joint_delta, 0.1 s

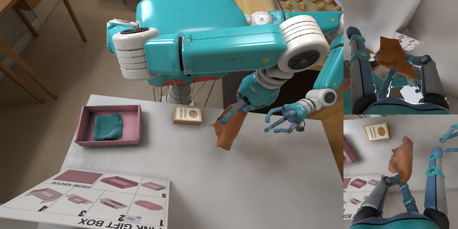R joints 124 22 -72 66 117 -102 51, 419 47 1092, 0 0 -100, 91 41 0, 0, tips 0 -5 124, 81 0 120, 0 4 127, -75 0 122. L joints 80 94 -99 116 16 37 -29, 434 240 930, 27 -93 -26, 96 28 0, 30, tips 0 22 123, 92 0 112, 0 -22 123, -96 0 109. Torso joints 335. Base. Camera 606 -216 1488, -45 13 -88, 19 98 5

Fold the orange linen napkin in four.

R509499510525511501532501t500517489i505500497m500473483r500500500 L500500500500500500500501t500500499i504500496m500500500r500500500 B500500500
